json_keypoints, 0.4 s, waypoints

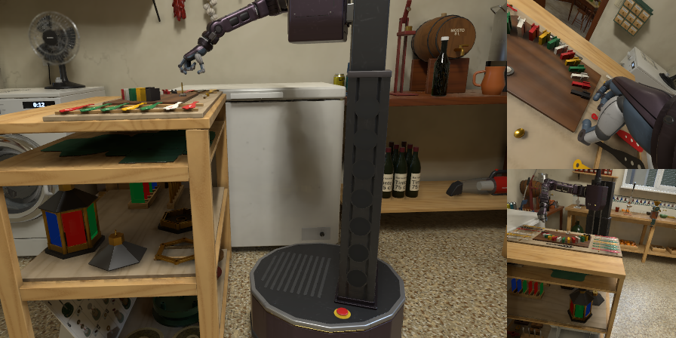R 562 -194 920, -6 17 -98, 94 34 0, 25, tips 13 14 90, 13 65 92, 5 37 62, -8 34 56, -18 33 50. Base. Camera -139 1135 944, 31 -91 -27, -95 -32 -2
{"arm": {"points": [568.6, -214.0, 1038.3, 540.6, -201.8, 920.1, 582.6, -186.5, 920.2], "thumb": [13.0, 13.7, 90.1], "index": [13.4, 65.4, 91.6], "middle": [5.0, 36.6, 62.4], "ring": [-8.2, 33.6, 55.5], "little": [-18.3, 32.6, 50.2]}, "base": [0.0, 0.0, 0.000]}

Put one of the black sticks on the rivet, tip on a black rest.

{"arm": {"points": [603.4, -341.6, 1017.2, 575.3, -330.2, 898.9, 617.5, -314.7, 898.9], "thumb": [12.9, 13.7, 90.0], "index": [12.7, 65.2, 91.1], "middle": [4.7, 36.6, 62.0], "ring": [-8.2, 33.6, 55.3], "little": [-18.1, 32.7, 49.6]}, "base": [-0.2, -0.1, 0.000]}
